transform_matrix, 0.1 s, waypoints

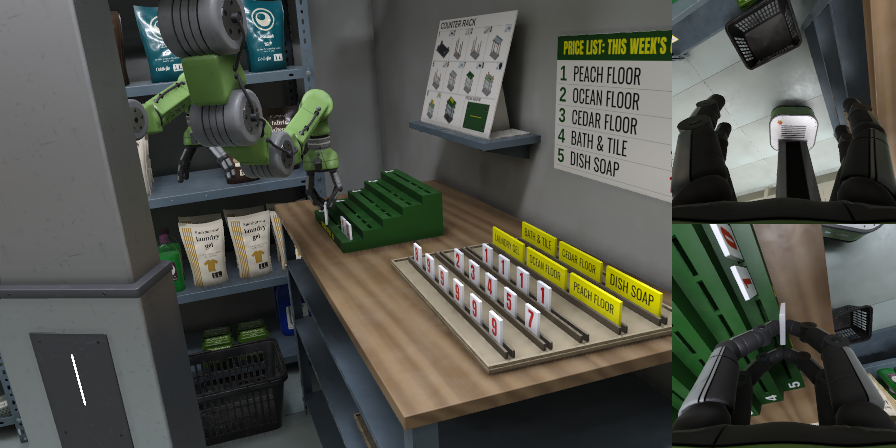R 551 -265 97, 0 0 -100, -16 99 0, 1, tips 19 -9 146, 18 7 147, -18 5 146, -18 -7 146. L 639 102 167, 0 0 -100, 0 -100 0, 126, tips 18 74 147, 18 -74 147, -18 -74 147, -18 74 147. Base. Camera -852 -596 503, 93 20 -31, 18 -98 -9
right matrix: -0.987 -0.159 -0.001 0.551 -0.159 0.987 -0.002 -0.265 0.001 -0.002 -1.000 0.097; gripper: 0.001; thumb: 0.019 -0.009 0.146; index: 0.018 0.007 0.147; middle: -0.018 0.005 0.146; ring: -0.018 -0.007 0.146
left matrix: 1.000 -0.001 -0.001 0.639 -0.001 -1.000 0.001 0.102 -0.001 -0.001 -1.000 0.167; gripper: 0.126; thumb: 0.018 0.074 0.147; index: 0.018 -0.074 0.147; middle: -0.018 -0.074 0.147; ring: -0.018 0.074 0.147
base: 0.000 0.000 0.000

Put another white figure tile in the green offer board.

right matrix: -0.927 -0.374 0.003 0.553 -0.374 0.927 -0.009 -0.290 0.001 -0.010 -1.000 0.099; gripper: 0.000; thumb: 0.019 0.001 0.142; index: 0.018 -0.008 0.139; middle: -0.018 -0.008 0.139; ring: -0.018 0.006 0.140
left matrix: 1.000 -0.001 0.000 0.639 -0.001 -1.000 0.001 0.103 0.000 -0.001 -1.000 0.167
